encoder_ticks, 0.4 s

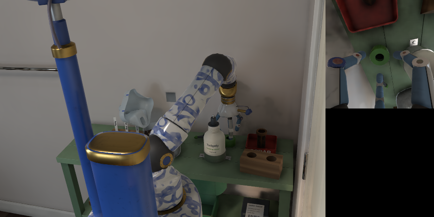R joints 35 53 33 81 -32 55 -131, 591 -143 64, 0 -1 -100, -72 69 0, 72, tips 0 -44 146, 38 22 146, -38 22 146. Torso joints 536. Base. Camera -772 -336 900, 84 30 -45, 29 -95 -10
2447,2652,2419,2968,1684,2678,558,72,0,-44,146,38,22,146,-38,22,146,536,0,0,2048

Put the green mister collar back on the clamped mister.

2436,2695,2397,2970,1664,2631,570,72,0,-45,146,38,22,146,-38,22,146,536,0,0,2048
